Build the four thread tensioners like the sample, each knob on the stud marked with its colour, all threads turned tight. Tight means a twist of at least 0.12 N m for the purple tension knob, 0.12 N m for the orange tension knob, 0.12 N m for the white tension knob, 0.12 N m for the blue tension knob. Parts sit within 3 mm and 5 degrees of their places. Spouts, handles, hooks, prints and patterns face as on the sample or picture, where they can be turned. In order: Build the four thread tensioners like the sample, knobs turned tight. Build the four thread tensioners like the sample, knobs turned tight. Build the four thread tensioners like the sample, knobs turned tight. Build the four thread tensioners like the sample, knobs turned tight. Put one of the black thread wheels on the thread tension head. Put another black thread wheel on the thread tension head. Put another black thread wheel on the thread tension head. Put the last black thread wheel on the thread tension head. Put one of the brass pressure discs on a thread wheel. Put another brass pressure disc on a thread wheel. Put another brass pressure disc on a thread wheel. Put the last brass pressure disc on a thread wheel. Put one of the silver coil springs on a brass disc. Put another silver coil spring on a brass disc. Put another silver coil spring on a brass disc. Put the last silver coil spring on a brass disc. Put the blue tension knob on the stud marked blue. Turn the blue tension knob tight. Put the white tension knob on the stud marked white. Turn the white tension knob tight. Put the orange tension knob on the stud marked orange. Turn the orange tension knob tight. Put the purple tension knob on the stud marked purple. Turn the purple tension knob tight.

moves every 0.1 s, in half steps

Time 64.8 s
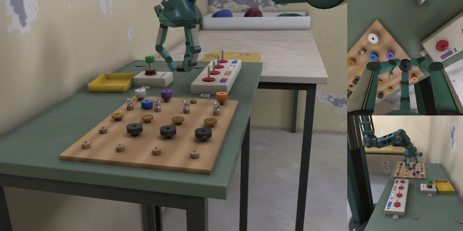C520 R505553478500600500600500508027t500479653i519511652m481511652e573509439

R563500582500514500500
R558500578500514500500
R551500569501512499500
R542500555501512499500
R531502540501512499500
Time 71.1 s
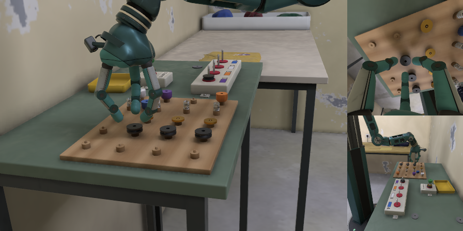C520 R478562419500600500590500544038t500472653i524514653m477513653e560507432

hold
R500508503
R500518503500498500500
R501524501
R500526500
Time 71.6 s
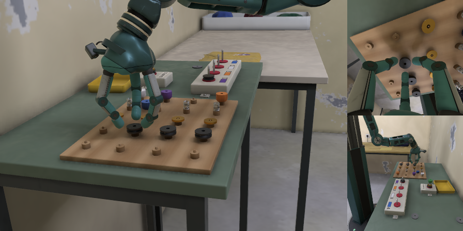C520 R479566419500600500590500544038t500472653i524514653m477513653e560507432

R500520500
R500512500
hold
hold
Rt500504500i497498500m503498500
Rt500506500i495497500m505497500
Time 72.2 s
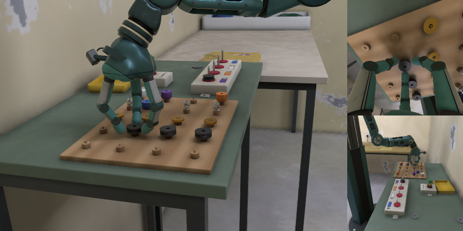C520 R479568419500600500590500544035t500474653i522513653m478513653e560507432

Rt500506500
Rt500503499i497498499m503498499
Rt500504498i495497498m505497498
hold
Rt500504499
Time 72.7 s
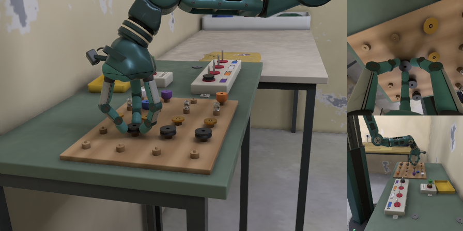C520 R479568419500600500590500544026t500479652i519511652m481511652e560507432

hold
hold
R500494500
R501484501
R506466511500504500500
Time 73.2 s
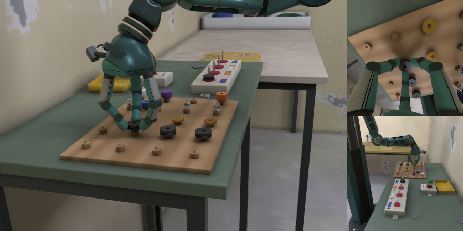C520 R479566419500600500590500544026t500479652i519511652m481511652e560507432

R512452528500508500500
R523444549500512500500
R531446567499512499500
R539456582500512497500
R543470592501514499500
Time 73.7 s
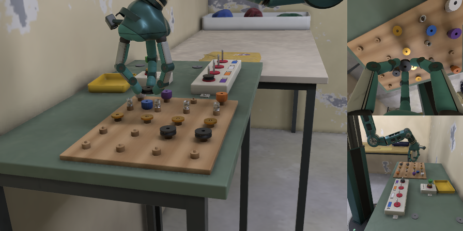C520 R485554433500600499593500536026t500479652i519511652m481511652e567508435

R546486597501514499500
R548496599500512500500
R547498600500512500500
R548500599501514499500
R545500599501514499500
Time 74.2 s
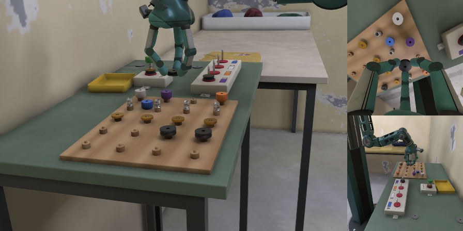C520 R500552462500600499597500522026t500479652i519511652m481511652e574509436

R546502597501512499500
R545500599501512499500
R547500600503514500500
R546500597503514500500
R546500597501512499500
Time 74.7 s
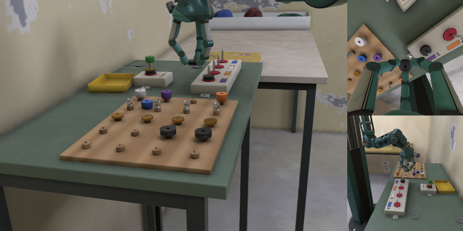C520 R512552487499600500599501511026t500479652i519511652m481511652e573509441

R546500597501512499500
R546500597501514499500
R542500590501514499500
R536500579500512500500
R529506562500512500500
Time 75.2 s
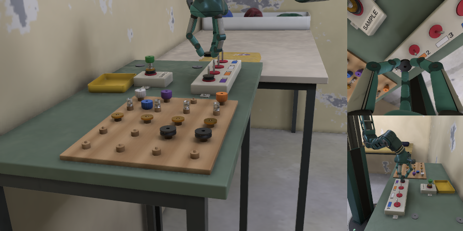C520 R523552511499600499600501499026t500479652i519511652m481511652e570507452

R525512547501514499500
R515514531501512499500
R506512517501510499500
R502506507
hold
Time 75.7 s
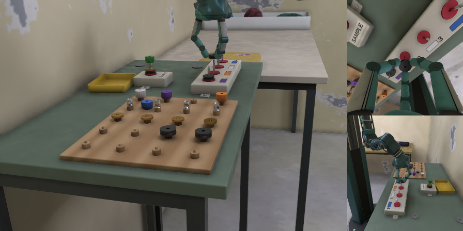C520 R526555517500600500600500491026t500479652i519511652m481511652e570506455

R500500500
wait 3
R500502500
R500506500
R500508500
R499510499
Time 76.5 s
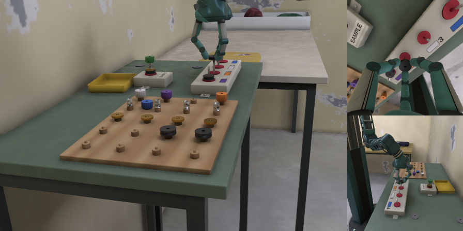C520 R526556517500600500600500491026t500479652i519511652m481511652e570506455

R499512499
R500514500
R500518500
R500522500
R500524500
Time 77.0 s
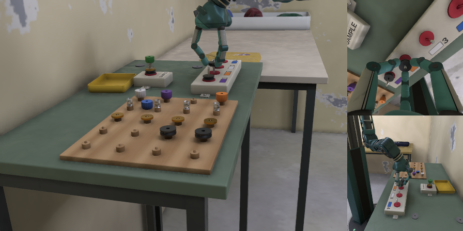C520 R526561517500600500600500491026t500479652i519511652m481511652e570506455

R500524500
R500520500
R500514500t500503499i497499499m504498499
R500508500t500501500i499500500m501499500
Rt500499500i501500500m499500500
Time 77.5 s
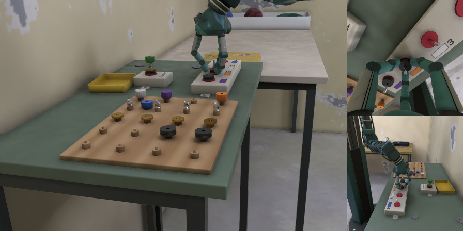C520 R526565517500600500600500491027t500478653i519511653m481511653e570506455

Rt500499500i501501500m499501500
Rt500498500i502501500m498501500
Rt500497500i502501500m498501500
Rt500496500i503502500m497502500
hold
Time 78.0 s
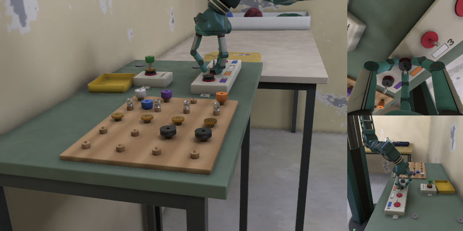C520 R526565517500600500600500491035t500474653i522513653m478513653e570506455

hold
hold
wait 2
R500486500
R500470497
R497450489500496500500
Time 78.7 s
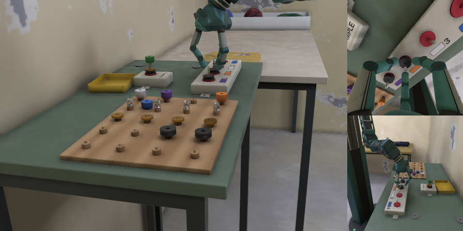C520 R526562517500600500600500491037t500473653i523513653m477513653e570506455

R492440473500492500500
R485446451500488500500
R479462429500486500500
R474480413500484500500
R470494402497484500500
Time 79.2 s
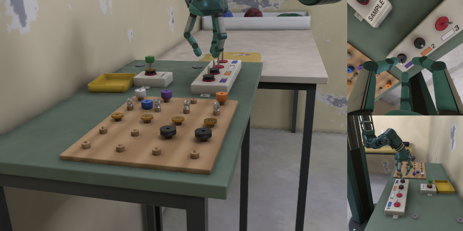C520 R521550500500600501600500503037t500473653i523513653m477514653e572508447

R470500396497486500500
R470500396500486500500
R469500398500484500500
R469500398499484501500
R469500398499486501500
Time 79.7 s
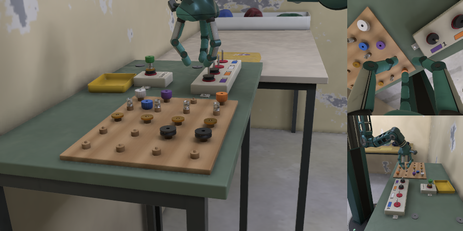C520 R513550475500600501599500516037t500473653i523513653m477514653e578509435

R470500396497486500500
R470500396497484500500
R469500398499484501500
R469502398499486501500
R469500398499486501500
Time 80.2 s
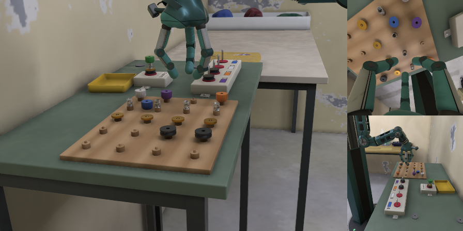C520 R504550445500600501595500530037t500473653i523513653m477514653e582509433

R469500398499486501500
R469502398499484501500
R472512406499484499500
R474522416499486499500
R479538434497486500500
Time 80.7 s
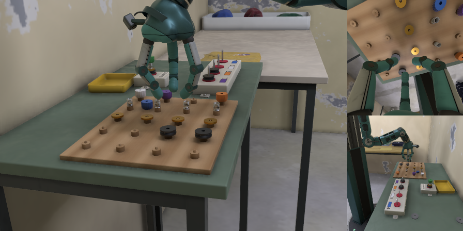C520 R496554420501600501590499543037t500473653i523513653m477514653e577509433

R485546451499486501500
R493542469499486501500
R495530482499488501500
R497518492
R499508499
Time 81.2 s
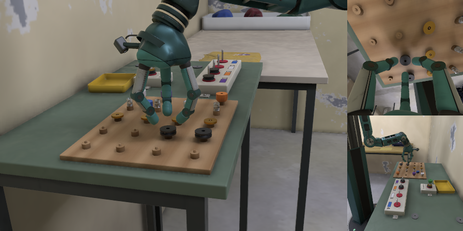C520 R494562414500600500586500551037t500473653i523513653m477514653e575509433

hold
hold
hold
R500508500
R501516501
R501524501
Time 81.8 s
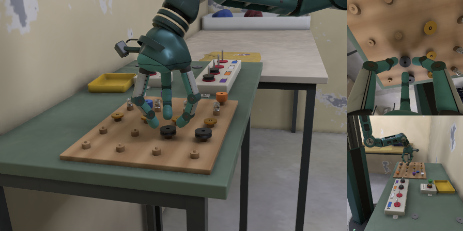C520 R495564414500600500586500551037t500473653i523513653m477514653e575509433

R501526501
R500520500
R500512500
R500506500
hold
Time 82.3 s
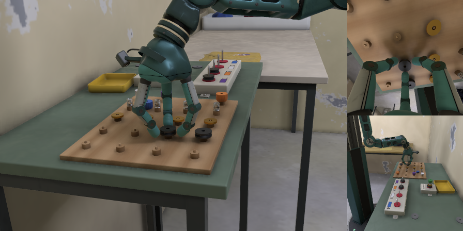C520 R495568415500600500586500551037t500473653i523513653m477514653e575509433

hold
Rt500504500i497498500m503498500
Rt500506500i495497500m505497500
Rm505497500
Rt500503499i497498499m504498499
Rt500504498i495497498m505497498
Rt500505498m506497497
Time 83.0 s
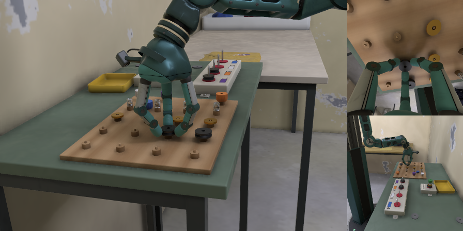C520 R495568415500600500586500551027t500478652i519511652m481511653e575509433

Rm505497498
hold
hold
R500492500
R500482503
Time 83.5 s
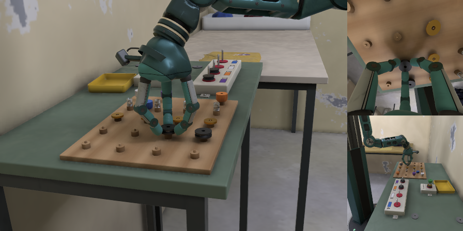C520 R495567415500600500586500551026t500479652i519511652m481511653e575509433

R503466511500504500500
R508454527500508500500
R516446547500510500500
R521446566500510500500
R525456582501512499500
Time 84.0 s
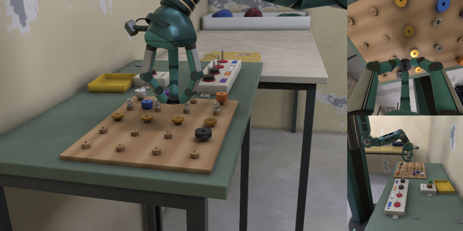C520 R497556424499600500589501545026t500479652i519511652m481511653e579509434

R528470597501512499500
R530486601501512499500
R530496601501512499500
R530500601501514499500
R530500601500514500500
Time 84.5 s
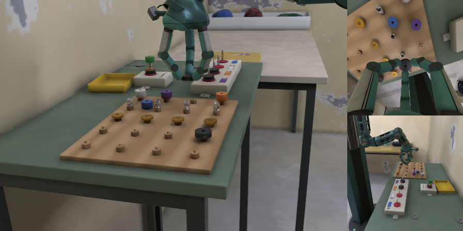C520 R506552452500600499594501533026t500479652i519511652m481511653e582509433

R528500599500512500500
R528502599501512499500
R530502601501512499500
R530500601501512499500
R530500601501512499500
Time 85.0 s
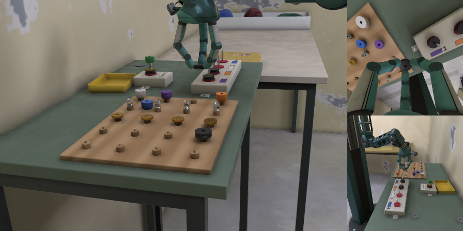C520 R514552479500600499597501522026t500479652i519511652m481511653e577509436

R530500601503512500500
R528500599503512500500
R528500599501514499500
R528498599501514499500
R530498601501512499500
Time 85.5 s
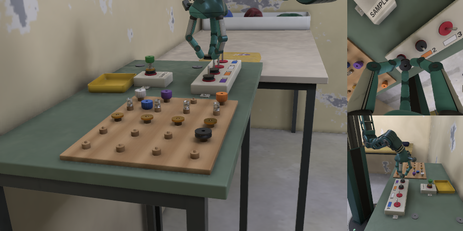C520 R522552503500600500599500512026t500479652i519511652m481511653e571508449

R531500599501512499500
R530500598500512500500
R526500589500512500500
R523500581503512500500
R520506564503514500500
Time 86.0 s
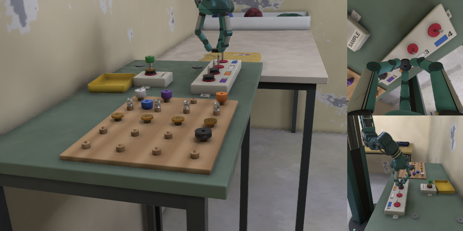C520 R530552530500600500600500499026t500479652i519511652m481511653e568502466

R515512549501512499500
R508512529500510500500
R504510517500508500500
R502506507503506500500
hold
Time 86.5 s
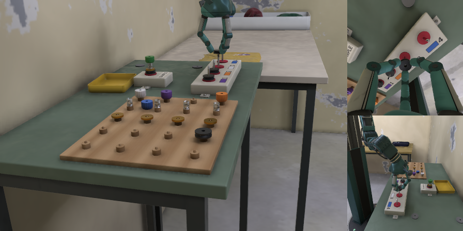C520 R532555535500600500600500492026t500479652i519511652m481511653e568500471

R501502499500500500500
R500500500
hold
hold
hold
R497500500
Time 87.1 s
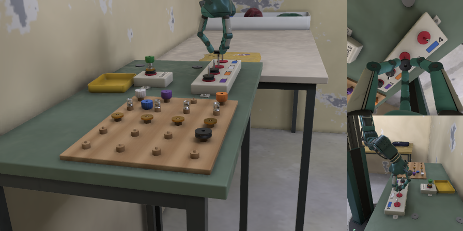C520 R532555535500600500600500492026t500479652i519511652m481511653e568500471

R497502500t500503499i495497498m506498498
R500506500
R500512500
R500516500m505498498
R500518500
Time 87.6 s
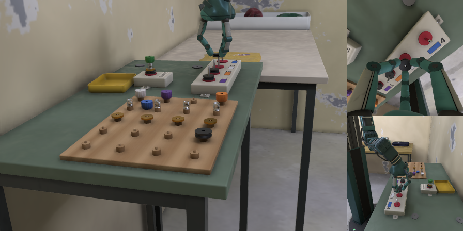C520 R531558535500600500600500492026t500479652i519511652m481511653e568500471

R500522500
R500526500
R500524500
R500520500
R500514500t500502499i496498498m504499498
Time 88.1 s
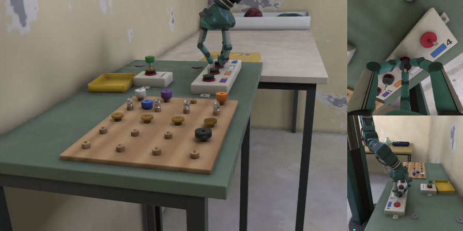C520 R532564535500600500600500492026t500479652i519511652m481511653e568500471

R500508500t500501500i499499500m501500500
Rt500499500i501500500m499500500
Rt500499500i501501500m499501500
Rt500498500i502501500m498501500
Rt500497500i502501500m498501500
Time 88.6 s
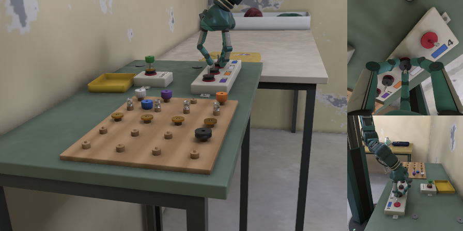C520 R532564535500600500600500492030t500477653i520512653m479512653e568500471

Rt500496500i503502500m497502500
Rt500496500
Ri502501500
hold
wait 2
R500488500
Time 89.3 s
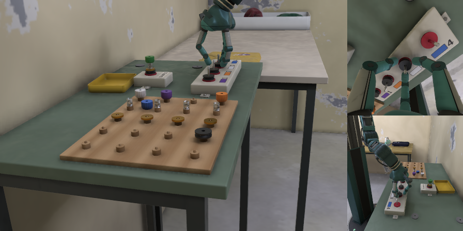C520 R532564535500600500600500492037t500473653i523513653m477514653e568500471

R500474497
R498458487500496500500
R495448473500492500500
R492452452500488500500
R489466430500486500500
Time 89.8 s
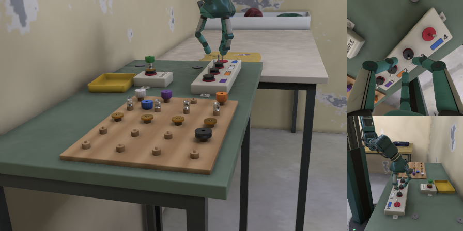C520 R531554530500600500600500497037t500473653i523513653m477514653e569502467

R486482411500486500500
R483494400499486499500
R483502395499486499500
R484502396500486500500
R484500396499484501500
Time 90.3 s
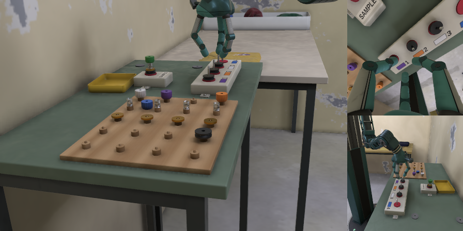C520 R526552504500600501599500510037t500473653i523513653m477514653e573508448

R483500397497484500500
R483502397497486500500
R483502397500486500500
R484500396500486500500
R484500396497486500500
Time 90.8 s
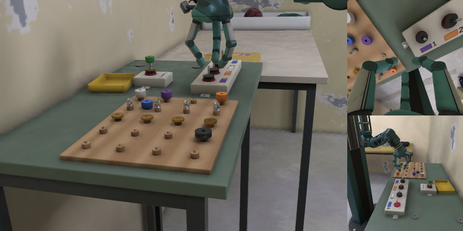C520 R522552477500600501597499524037t500473653i523513653m477514653e581509432

R483500397497486500500
R483500397499484501500
R483500397499484501500
R483500397499486501500
R484500396499486501500
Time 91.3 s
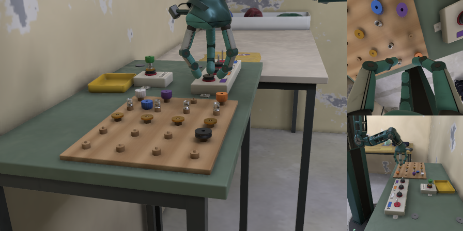C520 R517552449500600501593500537037t500473653i523513653m477514653e591508428

R484500396499486501500
R483500397497486500500
R483502397497484500500
R485510404500484500500
R485520416500486500500
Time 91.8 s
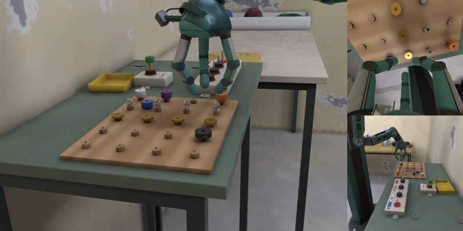C520 R513552425500600500588500548037t500473653i523513653m477514653e592508434

R489534433497486500500
R492542449497486500500
R494536468499486501500
R496526483499488501500
R498514493
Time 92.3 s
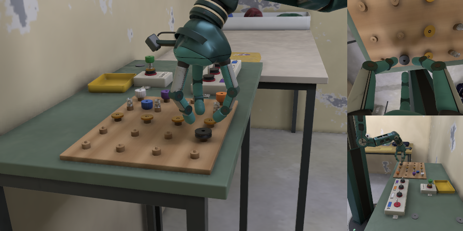C520 R510561410500600500580500559037t500473653i523513653m477514653e589509436

R500508497
hold
R500500500
hold
hold
R501508501
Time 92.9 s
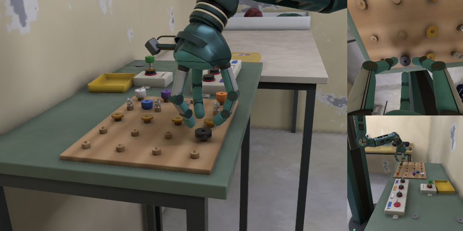C520 R510562410500600500580500560037t500473653i523513653m477514653e589509436

R501516501
R501524501
R500526500
R500522500
R500512500
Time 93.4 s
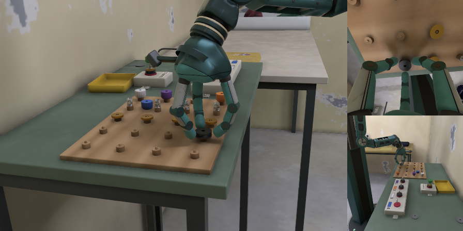C520 R510568410500600500580500560037t500473653i523513653m477514653e589509436

R500506500
hold
hold
Rt500503500i497498500m503498500
Rt500506500i495497500m505497500
hold
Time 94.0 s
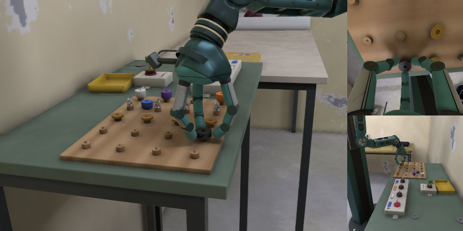C520 R510568410500600500580500560032t500475653i521512653m479512653e589509436

Rt500502499i497498499m503498499
Rt500503499i495497498m505497498
hold
Rt500504499
hold
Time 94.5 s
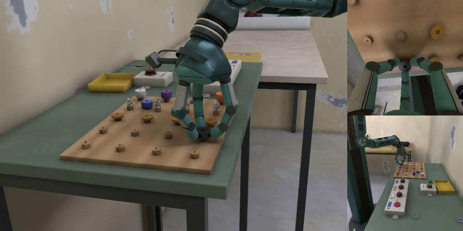C520 R510568410500600500580500560027t500478652i519511652m481511652e589509436

hold
R500492500
R500482503
R503466514500504500500
R505452529500508500500
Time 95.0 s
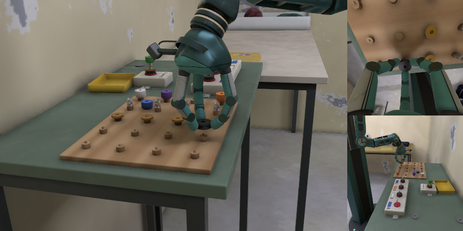C520 R511565411500600500581500559027t500478652i519511652m481511652e590509436

R509446552500512500500
R513446572501516499500
R517456591501516499500
R518470604501516499500
R519486610500516500500
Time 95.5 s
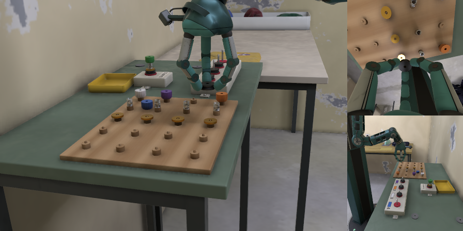C520 R515552434500600500589500546027t500478652i519511652m481511652e594508432

R517496611500516500500
R519500610501514499500
R519502610501514499500
R519502612501516499500
R519500612503516500500
